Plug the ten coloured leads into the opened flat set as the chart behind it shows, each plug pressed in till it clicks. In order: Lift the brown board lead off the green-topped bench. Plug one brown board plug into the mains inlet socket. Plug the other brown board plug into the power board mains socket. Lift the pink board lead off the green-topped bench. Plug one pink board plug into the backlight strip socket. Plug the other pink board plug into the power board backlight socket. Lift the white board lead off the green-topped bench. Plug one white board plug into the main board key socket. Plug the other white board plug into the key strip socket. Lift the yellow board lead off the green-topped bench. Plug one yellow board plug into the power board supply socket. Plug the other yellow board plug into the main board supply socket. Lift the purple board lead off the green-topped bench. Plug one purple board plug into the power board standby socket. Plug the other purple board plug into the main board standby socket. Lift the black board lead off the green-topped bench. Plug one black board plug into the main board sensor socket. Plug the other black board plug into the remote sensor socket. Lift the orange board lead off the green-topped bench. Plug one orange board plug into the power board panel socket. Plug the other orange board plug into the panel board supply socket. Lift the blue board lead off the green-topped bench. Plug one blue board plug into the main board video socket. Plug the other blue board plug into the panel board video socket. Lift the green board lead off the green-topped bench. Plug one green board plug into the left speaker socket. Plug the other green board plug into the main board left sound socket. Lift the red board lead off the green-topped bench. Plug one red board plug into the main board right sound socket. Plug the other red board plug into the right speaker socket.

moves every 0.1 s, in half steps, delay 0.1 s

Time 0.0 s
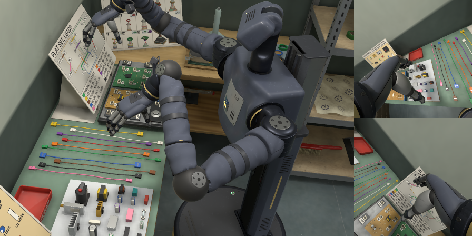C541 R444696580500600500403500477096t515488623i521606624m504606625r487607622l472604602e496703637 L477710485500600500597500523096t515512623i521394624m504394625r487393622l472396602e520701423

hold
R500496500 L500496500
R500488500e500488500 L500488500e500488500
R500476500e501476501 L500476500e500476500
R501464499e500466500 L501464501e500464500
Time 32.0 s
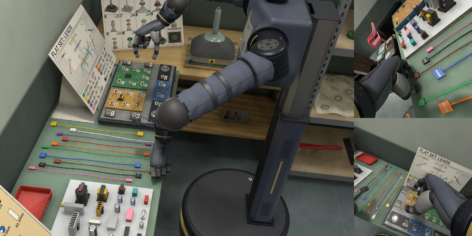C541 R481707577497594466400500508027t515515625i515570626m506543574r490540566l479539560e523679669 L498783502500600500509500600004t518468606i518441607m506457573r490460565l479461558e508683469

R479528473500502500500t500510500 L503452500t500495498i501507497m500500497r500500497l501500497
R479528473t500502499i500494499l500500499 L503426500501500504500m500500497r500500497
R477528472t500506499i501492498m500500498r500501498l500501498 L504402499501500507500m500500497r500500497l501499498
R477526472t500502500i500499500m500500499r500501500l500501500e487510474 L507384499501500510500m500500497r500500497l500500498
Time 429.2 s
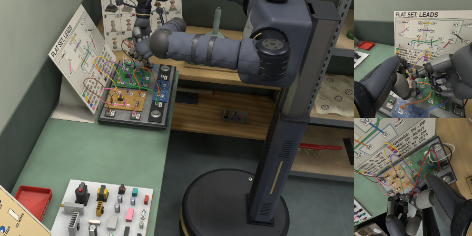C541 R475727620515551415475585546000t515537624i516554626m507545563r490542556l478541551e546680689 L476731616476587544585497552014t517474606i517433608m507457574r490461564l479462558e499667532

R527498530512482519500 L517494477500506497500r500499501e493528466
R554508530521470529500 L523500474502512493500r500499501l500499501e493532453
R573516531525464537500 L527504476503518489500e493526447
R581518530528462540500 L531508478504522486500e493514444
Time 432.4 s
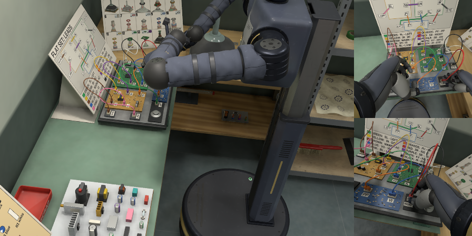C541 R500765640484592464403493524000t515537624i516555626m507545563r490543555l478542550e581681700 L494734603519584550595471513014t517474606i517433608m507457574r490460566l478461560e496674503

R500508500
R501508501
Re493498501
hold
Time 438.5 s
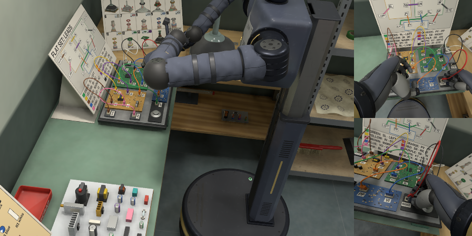C541 R499766642484592464403493524000t515537624i516558625m507544574r490540566l479539560e581681700 L494734603519584550595471513014t517474606i517433608m507457574r490460566l478461560e496674503

Ri500498500
Rt500503498
R503502500
Rt500502499
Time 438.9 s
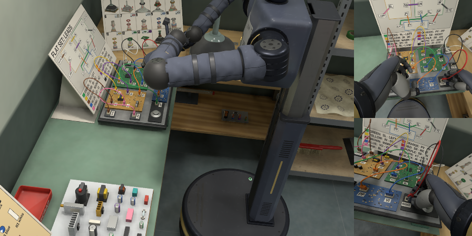C541 R500766642484592464403493524000t515538624i516558626m507544574r490540566l479539560e581681700 L494734603519584550595471513014t517474606i517433608m507457574r490460566l478461560e496674503

Rt501501500
hold
hold
hold
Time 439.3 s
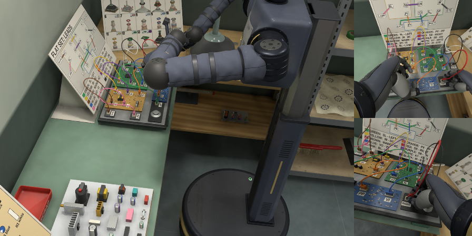C541 R500766642484592464403493524000t515537624i516558626m507544574r490540566l479539560e581681700 L494734603519584550595471513014t517474606i517433608m507457574r490460566l478461560e496674503

hold
Rt500503499i501495498r500500499l500501499
Rt500507498i501491497m500500497r500500497l501501498
Rt501511497i502488496l501500497
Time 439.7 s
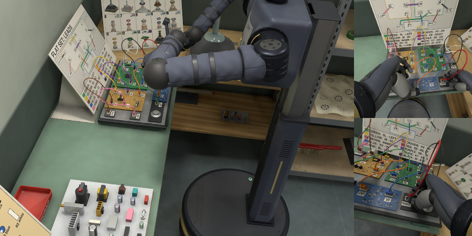C541 R500766642484592464403493524000t515537624i516556625m507544573r490540565l479539559e581681700 L494734603519584550595471513014t517474606i517433608m507457574r490460566l478461560e496674503

Ri502490497m500500497r500500497l501500497
R500498500m500500497r500500497
R500496500m500500497r500500497l501500498
R499496499503500500500m500500497r500500497l500500498
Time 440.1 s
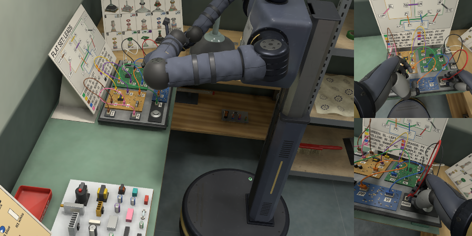C541 R500766642484592464403493524000t515538624i517556625m507544569r490540561l479539556e581680700 L494734603519584550595471513014t517474606i517433608m507457574r490460566l478461560e496674503

R500496497510498499500
R502496493516496497500m500500497r500501497l500501498
R503496492520496495500
R502494490522496494500m500500497r500501498l500501498
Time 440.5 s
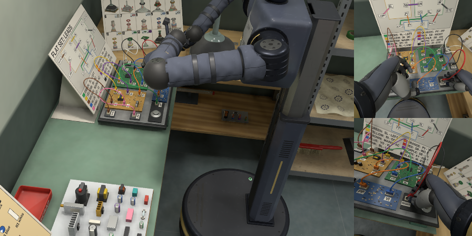C541 R500765641487595473403492521000t515538624i517556625m507544566r490541558l479540553e579681700 L494734603519584550595471513014t517474606i517433608m507457574r490460566l478461560e496674503

R502496490524496494500
R502498490523496496500m500501498r500501498l500501498
R502500493520496495500
R503500495517498495500
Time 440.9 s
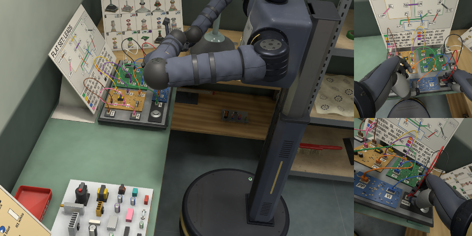C541 R501765640491599489402493517000t515538624i517556625m507545563r490542556l478541551e575684699 L494734603519584550595471513014t517474606i517433608m507457574r490460566l478461560e496674503

R502500493513498496500t502510496m500500499r499501499
R500500497509498498500
hold
hold
